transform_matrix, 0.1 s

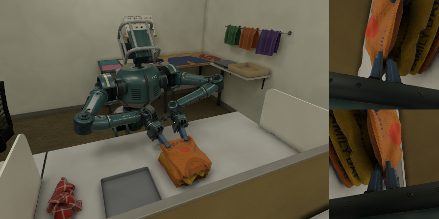R 479 -53 103, 87 18 -47, 47 1 88, 8. L 478 55 104, 87 -17 -47, -48 0 -88, 7. Base. Camera 1157 -436 706, -78 43 -46, 48 88 0
right matrix: -0.162 0.471 0.867 0.479 0.984 0.012 0.177 -0.053 0.073 0.882 -0.465 0.103; gripper: 0.008
left matrix: -0.146 -0.476 0.867 0.478 -0.986 -0.005 -0.169 0.055 0.084 -0.879 -0.468 0.104; gripper: 0.007
base: 0.000 0.000 0.000

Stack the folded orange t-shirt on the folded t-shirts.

right matrix: -0.162 0.469 0.868 0.478 0.984 0.012 0.177 -0.054 0.073 0.883 -0.464 0.103; gripper: 0.025
left matrix: -0.137 -0.482 0.865 0.478 -0.986 -0.013 -0.164 0.054 0.090 -0.876 -0.474 0.104; gripper: 0.022
